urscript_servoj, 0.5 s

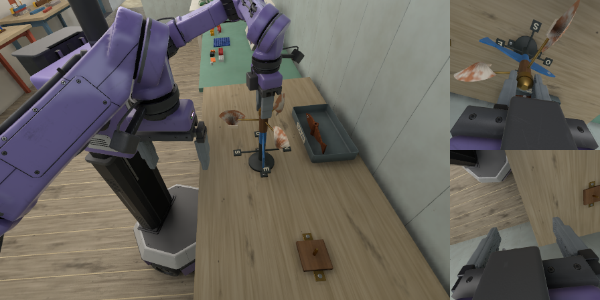R joints 114 71 100 129 -7 -142 18, 343 -248 1091, 0 0 -100, 99 17 0, 94. L joints 111 23 84 94 -34 -111 -45, 469 24 1025, 0 0 -100, -47 88 0, 29. Torso joints 704. Base. Camera 529 -489 1402, -24 65 -72, 96 26 -8
servoj([1.9894, 1.2461, 1.7459, 2.2446, -0.1286, -2.4714, 0.3207]) # right
rq_move(0) # right
servoj([1.9343, 0.3942, 1.4738, 1.6357, -0.5975, -1.9454, -0.7890]) # left
rq_move(176) # left
set_torso([0.704])
set_base([0.000, 0.000, 0.0000])

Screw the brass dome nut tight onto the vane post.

servoj([1.9906, 1.2440, 1.7454, 2.2445, -0.1276, -2.4717, 0.3229]) # right
servoj([1.6795, 0.3832, 1.7638, 1.6383, -0.6397, -2.2557, -1.8936]) # left
rq_move(255) # left
set_base([0.000, 0.000, 0.0001])
